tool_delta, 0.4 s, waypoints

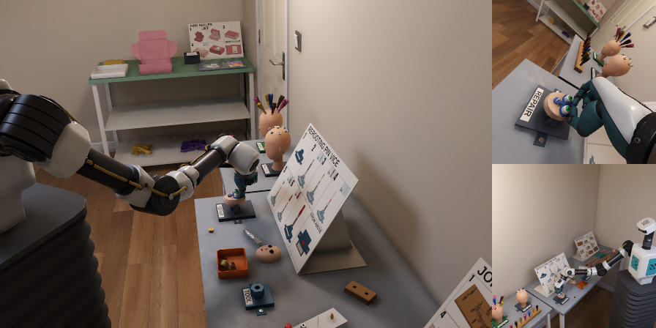R -41 714 1293, 1 99 11, -4 -11 99, 0, tips 18 38 106, 19 53 108, 7 45 62, -10 43 56, -22 42 51. Base. Camera 778, -2 42 91, 100 4 0

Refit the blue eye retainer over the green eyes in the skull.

R501500485500500500503t500496500i500505500m500500501r500500501l501499500 B500500500
